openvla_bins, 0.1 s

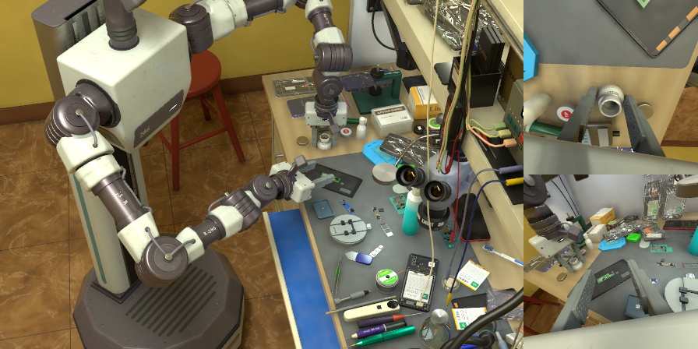R 154 -8 1953, 72 -23 66, 66 53 -53, 54. L 177 -86 2160, 2 69 72, -100 -1 4, 45. Camera 1499, -2 -70 -72

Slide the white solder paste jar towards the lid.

128 128 128 128 128 128 132 128 128 128 128 128 128 123
